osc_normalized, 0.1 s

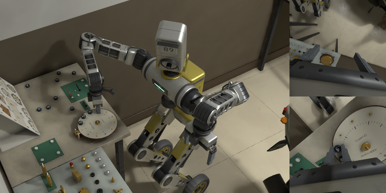R 365 -182 43, 0 0 -100, 47 88 0, 22. L 325 466 333, 0 0 -100, 0 100 0, 110. Base. Camera 1021 1009 1469, -45 -55 -70, -78 62 1

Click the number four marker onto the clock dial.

[0.000, -0.001, 0.003, 0.000, 0.000, 0.000, 1.00, 0.000, 0.000, 0.000, 0.000, 0.000, 0.000, -1.00, 0.000, 0.000, 0.000]
